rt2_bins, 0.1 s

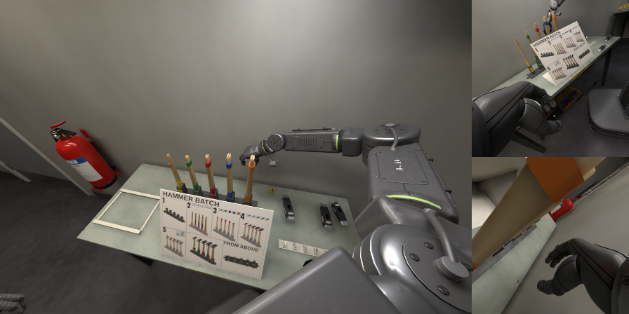R 556 -305 228, 19 -7 -98, 59 80 6, 32, tips 12 17 105, 20 62 106, 6 62 106, -8 34 55, -18 32 50. L 341 443 236, -34 -18 -92, -57 82 4, 23, tips 13 -21 105, 20 -58 105, 5 -57 105, -8 -34 55, -18 -33 49. Base. Head -25 44. Camera 127 -34 762, 65 -31 -70, -43 -90 0

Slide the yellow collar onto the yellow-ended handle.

0 123 120 111 127 125 129 152 128 128 128 128 128 128 128 128 128 128 128 128 128 128 128 128 128 128 128 128 128 181 128 128 128 128 128 128 128 128 128 128 128 128 128 128 128 128 128 128 128 128
